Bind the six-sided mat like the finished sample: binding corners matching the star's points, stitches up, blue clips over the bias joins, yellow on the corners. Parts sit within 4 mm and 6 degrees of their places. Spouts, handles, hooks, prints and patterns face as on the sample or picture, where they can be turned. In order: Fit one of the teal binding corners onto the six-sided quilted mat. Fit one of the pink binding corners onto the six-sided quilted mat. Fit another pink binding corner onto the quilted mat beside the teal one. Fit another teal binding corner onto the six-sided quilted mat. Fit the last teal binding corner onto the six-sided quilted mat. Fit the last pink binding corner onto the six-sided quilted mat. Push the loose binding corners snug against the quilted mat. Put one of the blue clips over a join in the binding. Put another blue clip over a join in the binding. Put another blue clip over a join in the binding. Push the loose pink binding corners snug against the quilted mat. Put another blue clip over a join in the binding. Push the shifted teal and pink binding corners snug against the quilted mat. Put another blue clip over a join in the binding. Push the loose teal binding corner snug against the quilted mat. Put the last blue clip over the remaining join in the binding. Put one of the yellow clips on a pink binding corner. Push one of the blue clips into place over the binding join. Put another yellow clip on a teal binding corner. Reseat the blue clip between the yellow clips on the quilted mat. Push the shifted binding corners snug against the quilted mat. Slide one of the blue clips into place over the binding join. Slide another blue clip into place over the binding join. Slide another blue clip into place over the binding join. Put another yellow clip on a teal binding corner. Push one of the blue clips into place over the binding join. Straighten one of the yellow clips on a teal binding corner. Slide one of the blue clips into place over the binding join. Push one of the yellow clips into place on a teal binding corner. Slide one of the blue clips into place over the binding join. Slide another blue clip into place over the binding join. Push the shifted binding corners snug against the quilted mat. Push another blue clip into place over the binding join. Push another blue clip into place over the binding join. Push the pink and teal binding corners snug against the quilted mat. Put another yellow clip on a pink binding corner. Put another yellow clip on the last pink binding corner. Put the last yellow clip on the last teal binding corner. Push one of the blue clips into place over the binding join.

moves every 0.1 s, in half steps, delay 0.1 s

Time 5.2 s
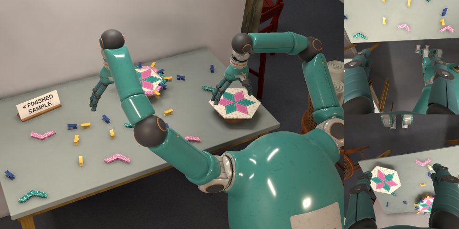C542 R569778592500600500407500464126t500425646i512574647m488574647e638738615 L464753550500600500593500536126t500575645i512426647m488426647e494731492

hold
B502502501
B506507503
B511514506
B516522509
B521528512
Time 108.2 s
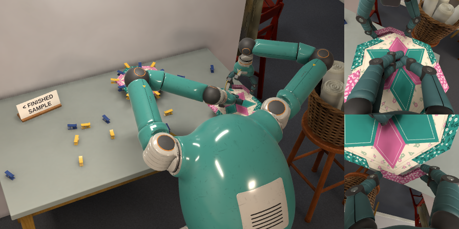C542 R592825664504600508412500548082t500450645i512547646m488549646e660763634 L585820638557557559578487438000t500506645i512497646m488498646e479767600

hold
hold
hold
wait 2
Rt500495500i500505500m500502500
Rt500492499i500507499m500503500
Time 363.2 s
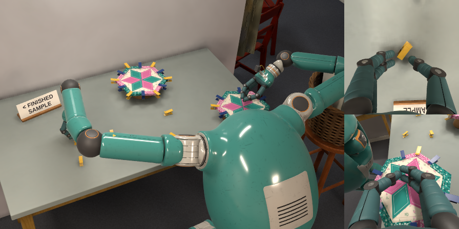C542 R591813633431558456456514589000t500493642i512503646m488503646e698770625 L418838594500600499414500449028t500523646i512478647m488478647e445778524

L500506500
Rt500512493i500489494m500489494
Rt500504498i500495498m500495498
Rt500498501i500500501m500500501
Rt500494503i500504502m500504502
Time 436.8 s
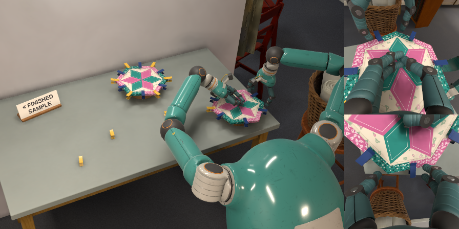C542 R610820647492599511442486580091t500446646i512555647m488553647e685761615 L588821635583556496503489401000t500506644i512496646m488498643e514804569

R499490503i500499500
hold
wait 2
Rt500497500i500502500m500503500
Rt500484498i500515498m500515498
Rt500466491i500532492m500532492
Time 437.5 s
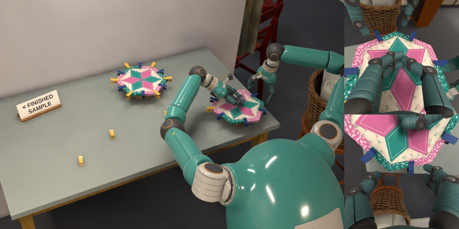C542 R609817647492599511442486580092t500445646i512554647m488554647e685761615 L588821635583556496503489401000t500506644i512496646m488498643e514804569

Rt500460483i500538486m500538486
Rt500469483i500535483m500535483
Rt500481487i500522487m500522487
hold
Rt500493494
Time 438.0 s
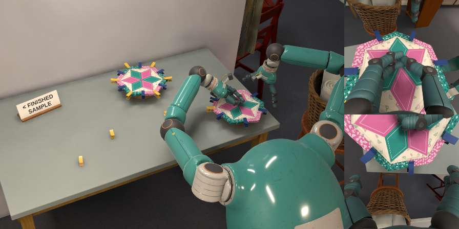C542 R609817647492599511442486580126t500402630i512600630m488600630e685761615 L588821635583556496503489401000t500506644i512496646m488498643e514804569

Rt500498497
hold
R500502500500502500500t500507506i500491505m500491505
R501502497497508499500t500512510i500487508m500487508 Lm500496503
R501502490497520499500t500512510i500487508m500487508
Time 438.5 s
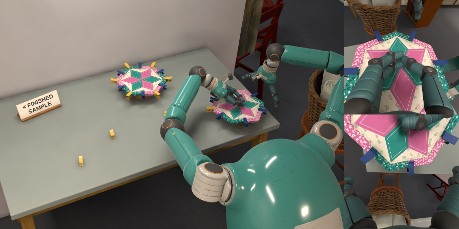C542 R610817647492599511442486580126t500399627i512600630m488600630e685761615 L588821635583556496503489401000t500506644i512496646m488498643e514804569

R501504481495532498500t500509507
R504504473495540498500t500504503
R504504470495544498500m500498502
R503504471495546498500t500504503i500496503m500496503
R500506470495548498500t500504502i500498501m500498501
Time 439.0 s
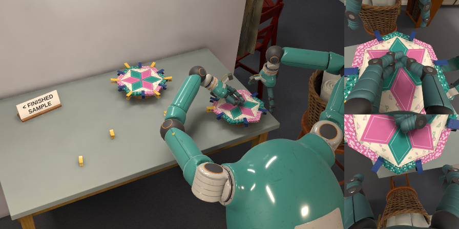C542 R611818640496600509472491596126t500412637i512588638m488588638e685760615 L588821635583556496503489401000t500506644i512496646m488498643e514804569

R497506470493548499500t500510506i500492504m500492504
R495506471493548499500t500501500i500501500m500499500e495488498
R494506472494548501500t500505503i500496502m500495503e495490498
R493506474494544501500t500497498i500502500m500501500
R496506480494538501500t500501501i500499501m500500501
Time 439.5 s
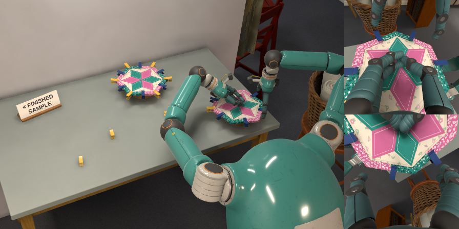C542 R610819632499600504516496599126t500418641i512584640m488582641e684759615 L588821635583556496503489401000t500506644i512496646m488498643e514804569

R497504486496526500500t500497498m500502499
R496502493497516499500t500498499
hold
R498502501
hold
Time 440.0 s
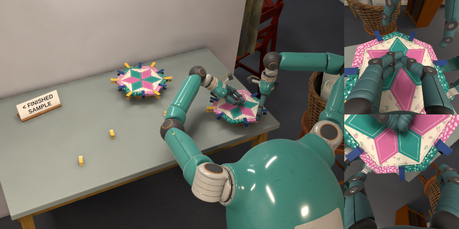C542 R609820629499600501533499594126t500415639i512584641m488584640e683759615 L588821635583556496503489401000t500506644i512496646m488498643e514804569

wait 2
R499508503
R499516503
R497522504
R496524502
R498524501
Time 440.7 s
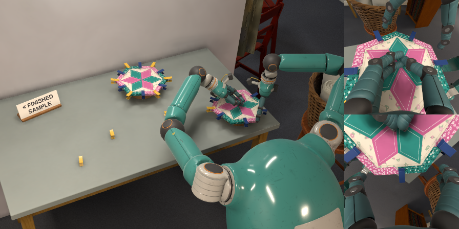C542 R609823629499600501533499595126t500415639i512584641m488584640e683760616 L588821635583556496503489401000t500506644i512496646m488498643e514804569

R499520503
hold
R498504501
R498502501
hold
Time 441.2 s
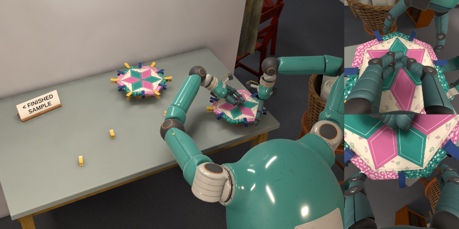C542 R609826629499600501532499595126t500415639i512584641m488584640e683761616 L588821635583556496503489401000t500506644i512496646m488498643e514804569

hold
Rt500503502i500496502m500497502
Rt500511506i500488506m500489506
hold
Rt500502501i500501500m500501500
Rt500502501i500500499m500500499
R497502504t500508503i500494502m500496501
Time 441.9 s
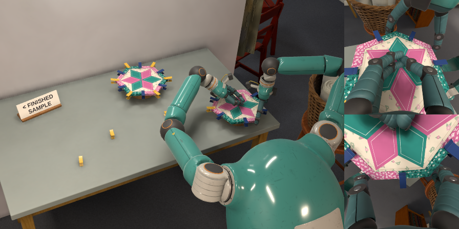C542 R609826629499600501532499595126t500422643i512578644m488577645e683761616 L588821635583556496503489401000t500506644i512496646m488498643e514804569

Rt500515505i500488504m500489504
R497502504
Rt500520506i500481506m500484505
R497502506t500501501i500497502m500502500
Ri500496502
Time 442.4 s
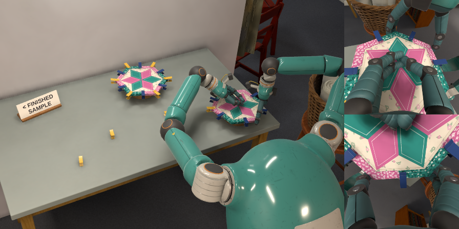C542 R609826629500600501532499595125t500427645i512574645m488564649e683761616 L588821635583556496503489401000t500506644i512496646m488498643e514804569

hold
Rt500504501
Ri500495502
Rt500501501i500500501m500506498
Rt500493496i500508496m500512494
Rt500492495i500509495
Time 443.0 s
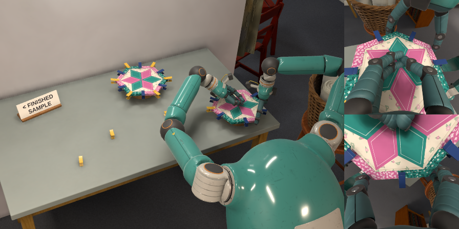C542 R609826629499600501532499595126t500422644i512576646m488576646e683761616 L588821635583556496503489401000t500506644i512496646m488498643e514804569

Rt500492495i500509495m500507496
Rt500496497i500504497
Rt500499500i500501499
Rt500501501
hold
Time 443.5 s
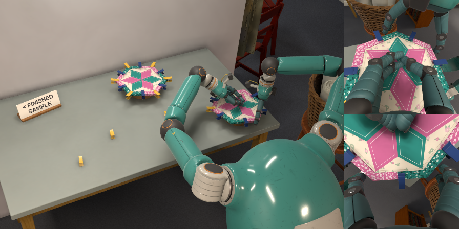C542 R608826629499600501532499595126t500415639i512583641m488583642e682761616 L588821635583556496503489401000t500506644i512496646m488498643e514804569

hold
hold
R500484500
R502468499
R501460502
R501464502
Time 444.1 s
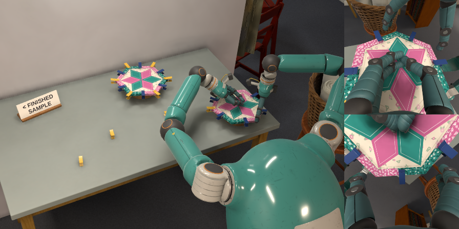C542 R609822629499600501533499595126t500416640i512583641m488583642e683760616 L588821635583556496503489401000t500506644i512496646m488498643e514804569

R499478503
hold
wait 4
Rt500503502i500498502m500498501
Rt500506504i500494504m500494503
Rt500508505i500492505m500492505
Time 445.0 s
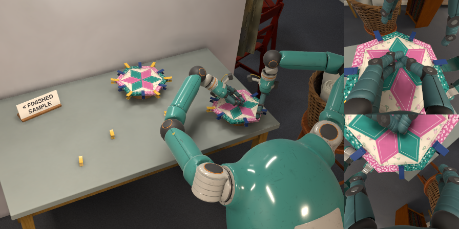C542 R609818629499600501533499595126t500417641i512582642m488582642e683759615 L588821635583556496503489401000t500506644i512496646m488498643e514804569

Rt500507504i500493504m500493504
hold
hold
hold
hold
R497502495504500498500t500508500i500491501m500491501
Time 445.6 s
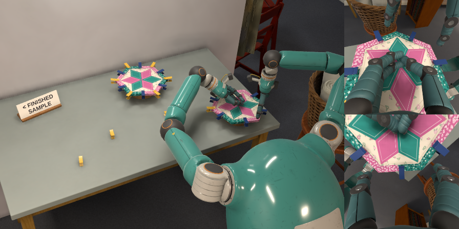C542 R609818629499600501533499595126t500425646i512575646m488575646e683759615 L588821635583556496503489401000t500506644i512496646m488498643e514804569

R496502488505500497500t500512499i500487500m500487500 Lt500500499
R494500485507500496500t500511500i500488500m500488500e493488499
R496500484510500497500t500509499i500490499m500490499
R496502484510500497500t500507500i500489500m500489500 Lt500499500
R496502484507500496500t500506500i500488500m500488500
